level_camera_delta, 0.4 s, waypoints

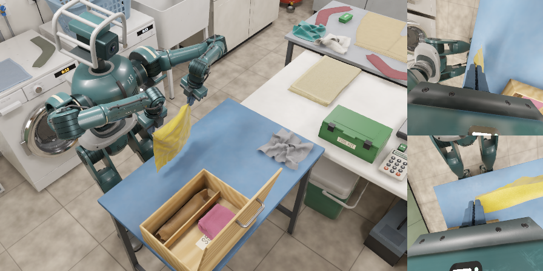R -244 991 1002, -21 96 20, 68 -1 73, 3. L -93 996 1175, -21 96 18, 72 28 -63, 3. Base. Camera 2084, -3 72 70, 100 4 0

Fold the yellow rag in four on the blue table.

R501499503500500501503 L502497503501501501502 B500500500
